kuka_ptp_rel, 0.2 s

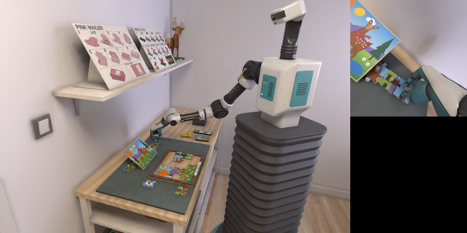R joints 10 34 67 19 -45 24, 462 -553 46, 1 -1 -100, 87 -50 1, 4, tips 15 36 125, 24 54 126, 7 56 125, -10 41 60, -21 40 54. Torso joints 431. Base. Camera 784 775 742, -31 -88 -36, -95 32 1

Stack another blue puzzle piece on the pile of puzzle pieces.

PTP_REL {A1 0.13, A2 -0.14, A3 -0.64, A4 0.01, A5 0.50, A6 -0.25}
GRIP(0.0)
SET_thumb({thumb_x -0.7, thumb_y -0.9, thumb_z -0.5})
SET_middle({middle_x -0.8, middle_y -1.5, middle_z -1.0})
SET_ring({ring_x 0.2, ring_y 1.2, ring_z -1.5})
